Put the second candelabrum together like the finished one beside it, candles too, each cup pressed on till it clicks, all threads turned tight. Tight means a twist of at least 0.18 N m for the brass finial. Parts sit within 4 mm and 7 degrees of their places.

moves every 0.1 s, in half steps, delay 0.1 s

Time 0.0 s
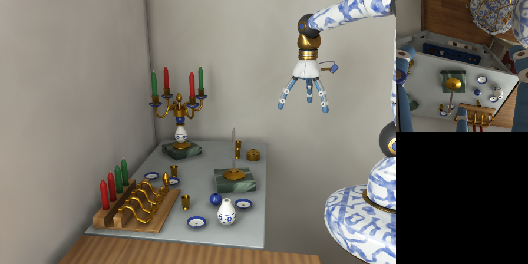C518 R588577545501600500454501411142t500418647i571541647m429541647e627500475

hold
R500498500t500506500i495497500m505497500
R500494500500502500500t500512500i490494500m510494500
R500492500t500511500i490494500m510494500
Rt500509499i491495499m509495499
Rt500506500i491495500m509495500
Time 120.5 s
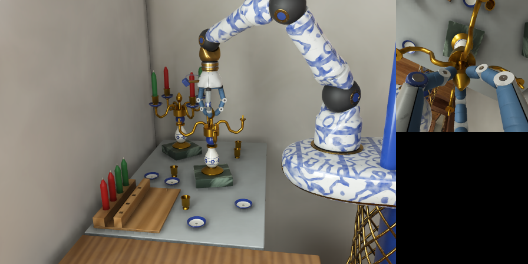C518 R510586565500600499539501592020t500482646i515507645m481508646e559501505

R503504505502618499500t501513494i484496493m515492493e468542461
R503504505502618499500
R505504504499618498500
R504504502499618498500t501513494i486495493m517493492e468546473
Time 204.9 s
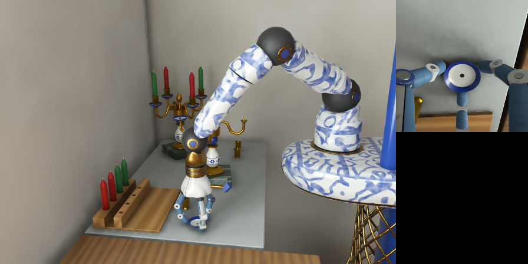C518 R495648487500600500430500428055t500465647i531518647m469518646e548524485

Rt500503499i496498499
Rt500507498i492495498m508495498
Rt500510497i487493496m512492496
Rt500510497m512492496
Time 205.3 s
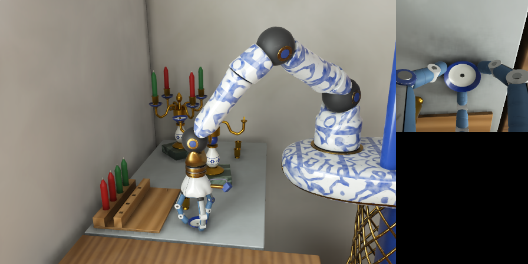C518 R495648487500600500430500429053t500467646i530517647m470518647e548523485

R502496499i488493496
R505476501m512493496
R514450508
R534424519e546436508
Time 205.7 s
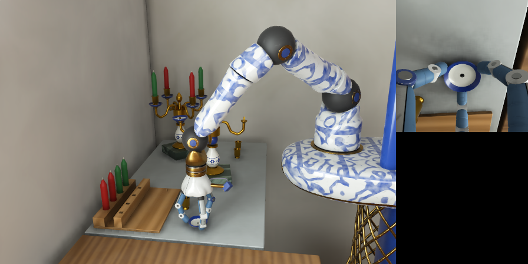C518 R496645487500600500430500428052t500467646i529517646m470517646e551519486

R554408533
R567402547501502502500
R569400555
R568400560502504499500
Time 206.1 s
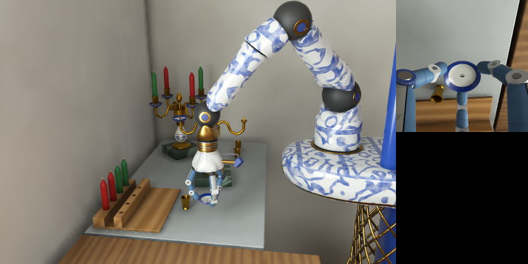C518 R507626495499600499429499429052t500467646i530517646m470517646e566501492

R565402564502504499500
R564404569502504499500
R560404576
R557406578502504499500
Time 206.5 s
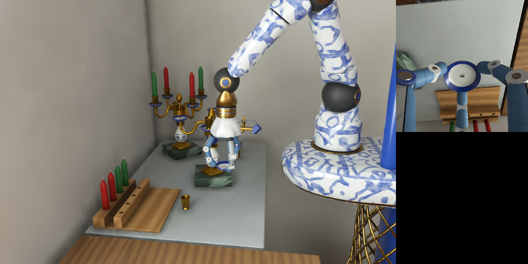C518 R521606509498600500428498431051t500467646i530517646m470517646e585486507

R553408583
R551412588501504502500
R547412593
R542418600502504499500e591506616
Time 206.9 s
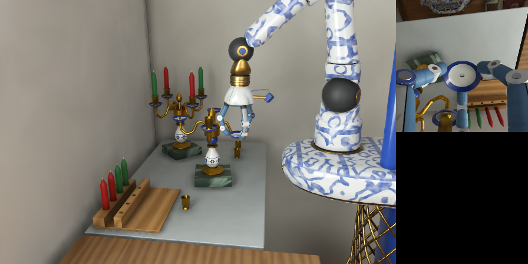C518 R532587526496600499426497433051t500467646i530517646m470517646e606481533

R536422606502504499500
R530434610
R523446611503502501500
R513474594
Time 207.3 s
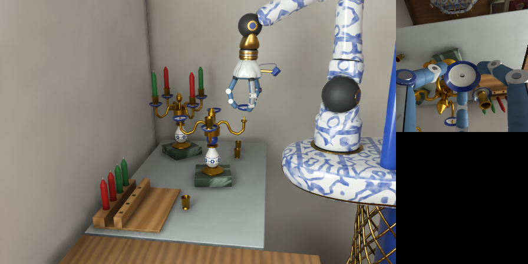C518 R539572548496600499425496434051t500467646i530517646m470517646e620484548

R504496570
R499502538
R499500514
hold
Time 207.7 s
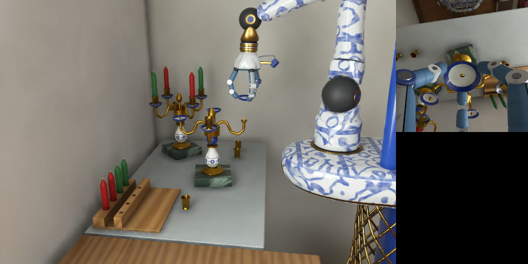C518 R540570560496600499425496434051t500467646i530517646m470517646e620484548

hold
R498522508e489498502
R499546514497502499500
R498554513
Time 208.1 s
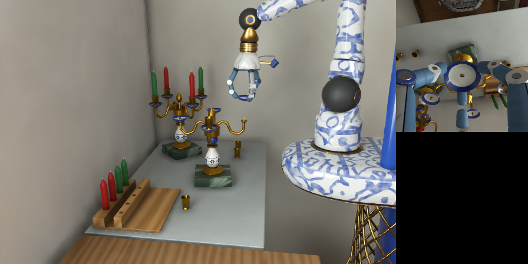C518 R540573561496600500424497435051t500467646i530517646m470517646e618484548

R499550505
R498540501
R497528499
R498518501
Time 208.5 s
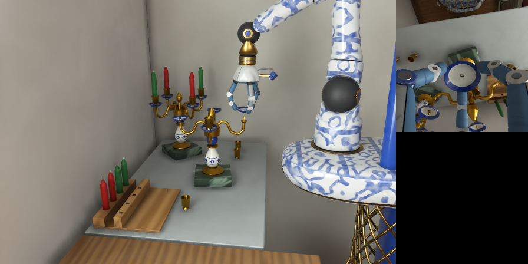C518 R540583562496600499424496435051t500467646i530517646m470517646e612483545

R500514500
R500512500
R500510500
hold
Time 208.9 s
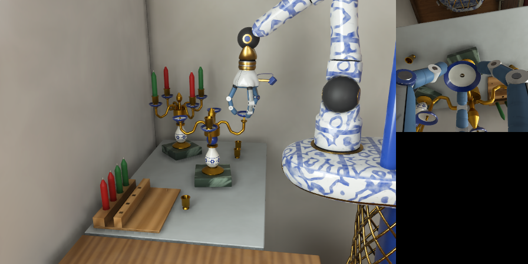C518 R540586562496600499424496435051t500467646i530517646m470517646e610482543

hold
hold
hold
R500502500
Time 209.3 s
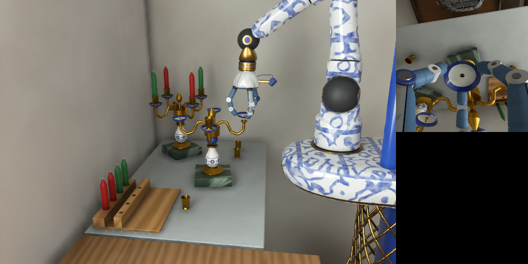C518 R540587562496600499424496435051t500467646i530517646m470517646e610482543

R497508499
R497514499
R497514499
R500512500
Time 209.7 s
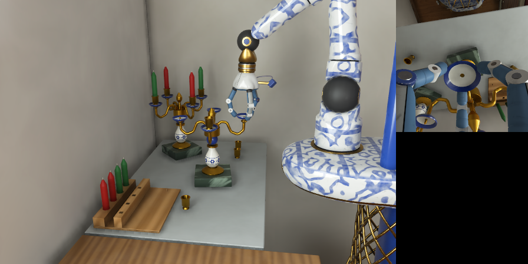C518 R539589562496600499424496435051t500467646i530517646m470517646e607482543

R500506500
hold
hold
Rt500507498i491495497m508494497
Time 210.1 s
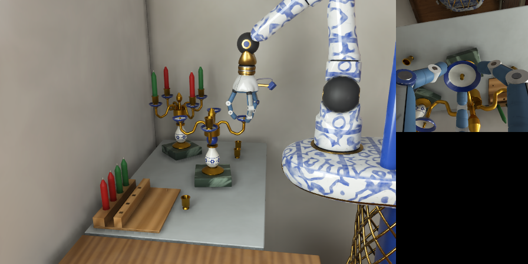C518 R539590562496600499424496435052t500467646i530517647m470517646e607482543

R500498500t500502499i497498499m503498499
Rt500499500i501500500m499500500
R500494500t500499500i501501500m499501500
R500476500t500498500i501501500m499501500
R502458499t500498500i502501500m498501500
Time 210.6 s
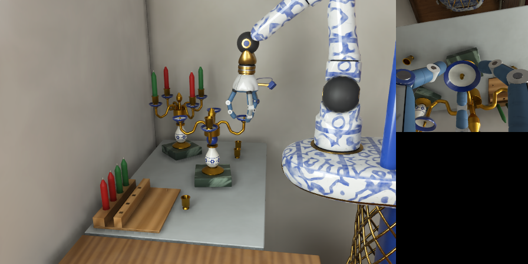C518 R539588562496600499424496435055t500465646i531518647m469518646e608482542

R503466501t500494500i505503500m495503500
Rt500494500i505503500
R500498500500498500500t500495500
hold
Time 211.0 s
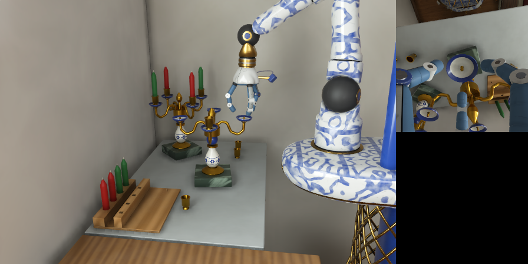C518 R539583562496600499424496435066t500459646i536520647m464521646e611482543

Ri501501500
hold
hold
Rt500505500i495497500m504497500
Rt500511500i490494500m509494500
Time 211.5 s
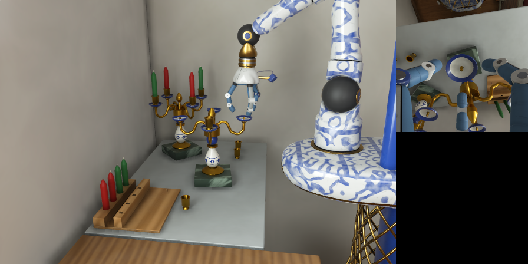C518 R540583562496600499425496434066t500459646i536521647m465521646e612482543

Rt500512500i490494500m510494500
Rt500502500i497498500m503498500
R500498500t500505499i492496498m508496498
Rt500503500i498499500m503499500
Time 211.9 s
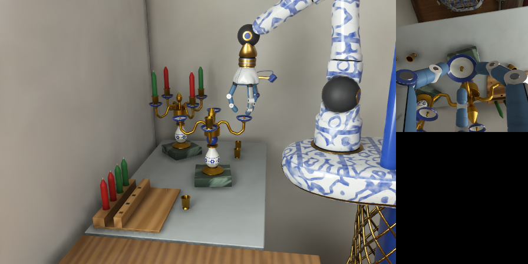C518 R540583562496600499425496434047t500468646i527515646m473515646e612482544

Rt500504499i496498499m504498499
Rt500500501i501500501m499500501
Rt500502500i497498500m502499500
Rt500505499i493496498m507496498
Rt500499500i501501500m499500500
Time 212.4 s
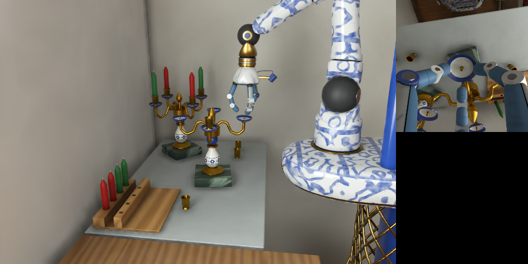C518 R540583562496600499425496435036t500473646i522513646m478513646e612482544

Rt500498501m497501501
Rt500497501
hold
R495494499
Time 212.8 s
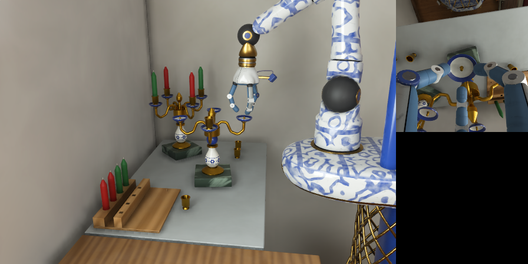C518 R540583562496600499425496435041t500471647i525514646m475514646e612482544

R489486497504502502500e496498481
R481478495506502503500e495496471
R473472490509502504500e491494468
R468468484508500502500e484494465
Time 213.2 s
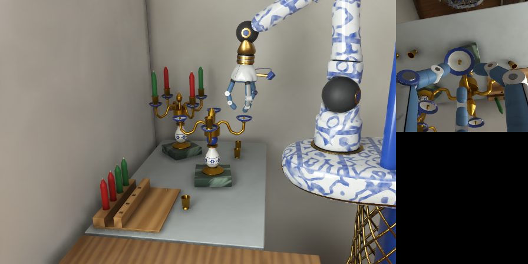C518 R536579561494600503424497435042t500471647i525515646m475514646e611482539

R462468478508500502500e480494461
R458472471508500502500e472498461
R457478465506500499500e467498464
R455486459503498498500e461500469
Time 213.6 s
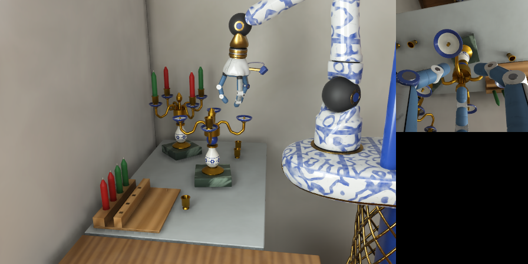C518 R528573555494599509424501435042t500471647i525515646m475514646e605481531

R455496455500498496500e458502476
R459504454497498495500e456506484
R461508453493498495500e458506492
R465510456491498496500e462506499
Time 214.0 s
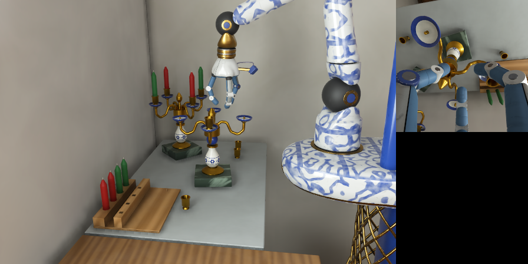C518 R519573546497600507425503434042t500471647i525515646m475514646e595482527

R471510459491498496500e467506503
R478510466491498496500e475506508
R485506474492498498500e482504508
R491504484
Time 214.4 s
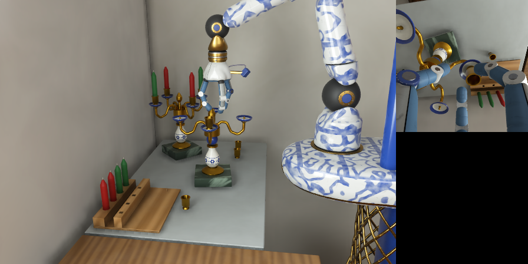C518 R514575538500600501426501433042t500471647i525515646m475514646e589483528

R495502491
R498500497498500501500
hold
hold
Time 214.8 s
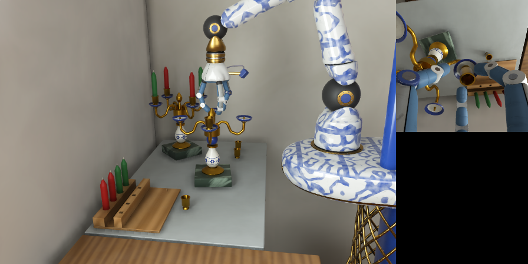C518 R513576537500600500426500433042t500471647i525515646m475514646e589483528

R502498499
R503488482
R503484461
R497508435
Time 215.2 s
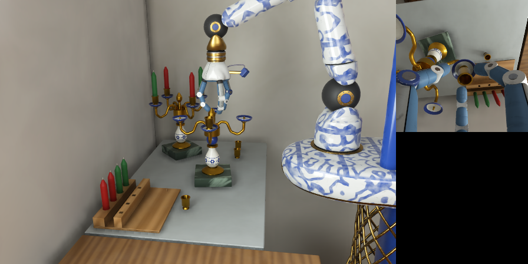C518 R514574533500600500426500433042t500471647i525515646m475514646e590483528

R484544417
R470578420
R459598434
R450608450
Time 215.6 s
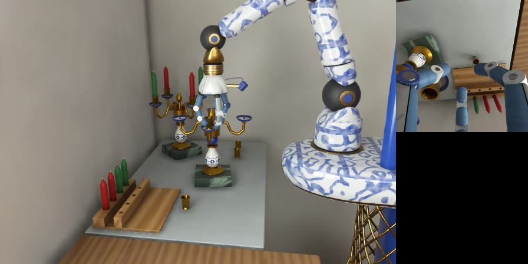C518 R508588518500600501426501433042t500471647i525515646m475514646e579486525

R446612462
R441616474498500501500
R439616487
R440616496
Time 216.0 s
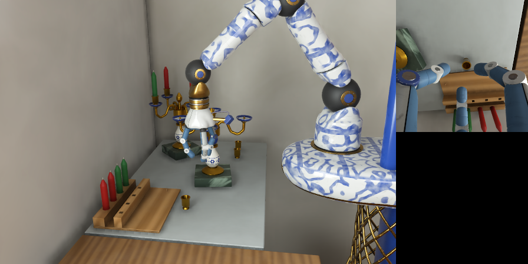C518 R496612512501600500426501433042t500471647i525515646m475514646e558498522

R444612503
R459594505
R474570506
R489538504
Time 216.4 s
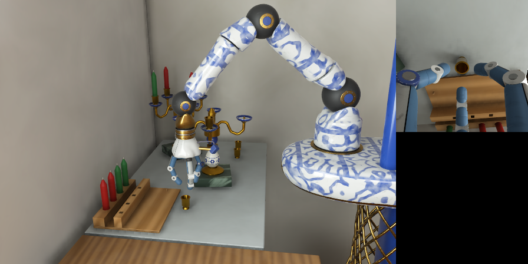C518 R487631512501600500426501433042t500471647i525515646m475514646e544511521

hold
hold
hold
R498528501
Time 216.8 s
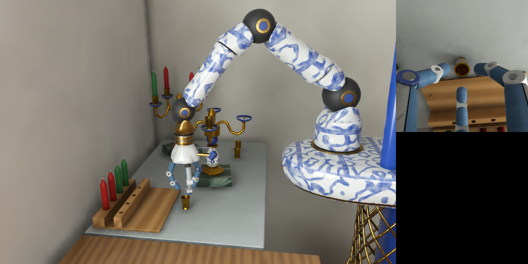C518 R487633512500600500426500433042t500471647i525515646m475514646e544512521

R497554502501502502500
R498556501
R500542500
R501522502
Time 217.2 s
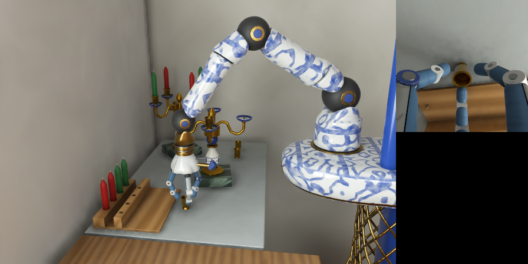C518 R487643512500600500425500433042t500471647i525515646m475514646e539518520

hold
hold
hold
Rt500503500i498499500m502499500
Rt500505500i497498500m504498500
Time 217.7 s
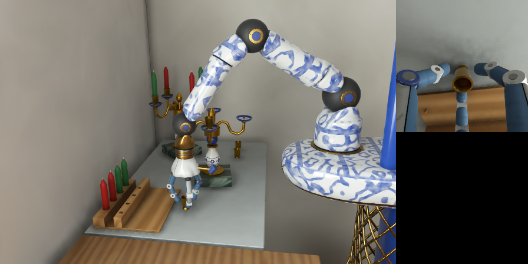C518 R487644513499600500425500433041t500472647i525515646m475514646e539519520

Rt500505500i496498500m504498500
Rt500505500i496498500m504498500
Rt500505500i496498500m504498500
R500500500t500505500i496498500m504498500
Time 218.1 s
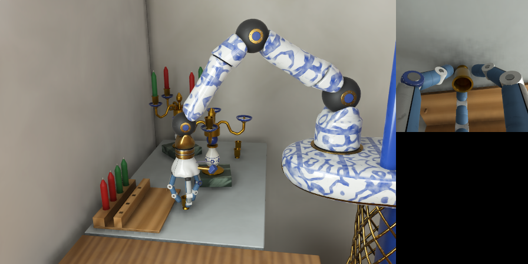C518 R487644513499600500425500433030t500478647i520512646m479512647e539519520

Rt500505500i496498500m504498500
Rt500505500i496498500m501500500
Rt500502499i499499499m502499499
Rt500511494i486491492m515491492
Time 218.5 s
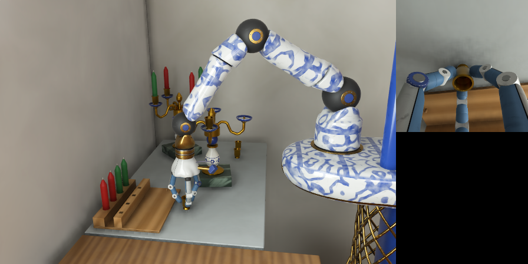C518 R487644512499600500425500433025t500482647i518511647m481511647e539519520

Rt500521488i474484483m528484482
Ri475485484
R499496498i476486485m525486484
R497480495t500519490
